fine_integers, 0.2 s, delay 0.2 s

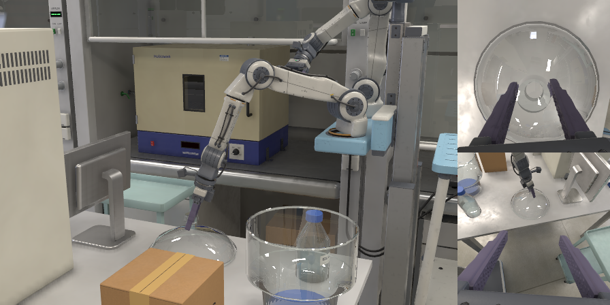R 559 4 1323, 26 70 -66, 95 -32 2, 80. L 716 486 929, 32 9 -94, 26 -97 0, 49. Camera -64 1913 1583, 40 -88 -25, -91 -41 -1
55915,373,132279,-20337,-14662,-9329,8000,71552,48629,92865,-30249,-3966,-5172,4913

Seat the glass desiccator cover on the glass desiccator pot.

55905,363,132294,-20337,-14662,-9330,8000,71548,48627,95342,-30248,-3976,-5180,3919
